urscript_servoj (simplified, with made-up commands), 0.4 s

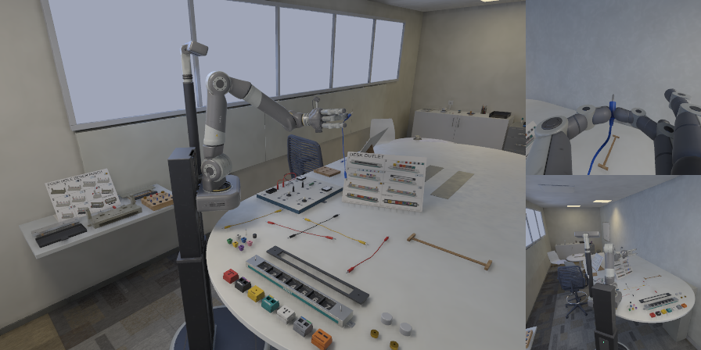R joints 26 -1 39 126 73 -70 64, 664 -51 540, 85 -51 14, -52 -85 8, 4, tips 0 -16 159, 30 94 176, 0 11 161, -30 94 177. Torso joints 973. Base. Camera 198 -1453 798, 5 94 -35, 100 -7 -2
servoj([0.4528, -0.0137, 0.6877, 2.1957, 1.2695, -1.2292, 1.1114])
rq_move(249)
set_thumb([0.000, -0.016, 0.159])
set_index([0.030, 0.094, 0.176])
set_middle([0.000, 0.011, 0.161])
set_ring([-0.030, 0.094, 0.177])
set_torso([0.973])
set_base([0.000, 0.000, 0.0000])

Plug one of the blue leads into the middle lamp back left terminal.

servoj([0.4074, 0.0369, 0.7222, 2.1673, 1.3330, -1.3388, 1.1115])
rq_move(255)
set_thumb([0.000, -0.008, 0.154])
set_index([0.030, 0.093, 0.178])
set_middle([0.000, -0.002, 0.153])
set_ring([-0.030, 0.092, 0.178])
set_base([0.000, 0.000, 0.0002])
